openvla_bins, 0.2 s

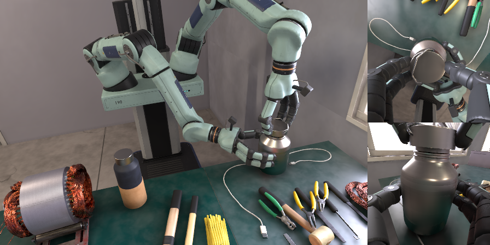R 291 90 807, 91 24 -33, -41 48 -77, 90, tips 0 -57 177, 15 55 178, -15 54 178. L 289 7 753, 9 84 53, -77 40 -50, 57, tips 0 40 176, 15 -40 178, -15 -39 178. Camera 576, -9 -87 -49

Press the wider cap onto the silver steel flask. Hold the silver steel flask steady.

128 128 128 128 128 128 125 128 128 128 128 128 128 128 128 128 128 128 129 133 188 166 70 128 128 128 128 128 128 128 128 128
